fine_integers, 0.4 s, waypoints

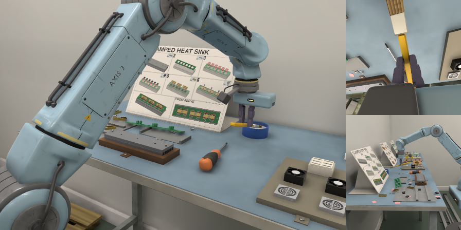R 628 -145 85, 4 -1 -100, -6 -100 1, 13. Base. Camera -153 -412 335, 81 52 -28, 55 -84 2
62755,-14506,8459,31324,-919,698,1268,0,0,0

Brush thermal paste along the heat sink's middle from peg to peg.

68083,-12876,10524,31307,-381,-1417,699,11,12,0
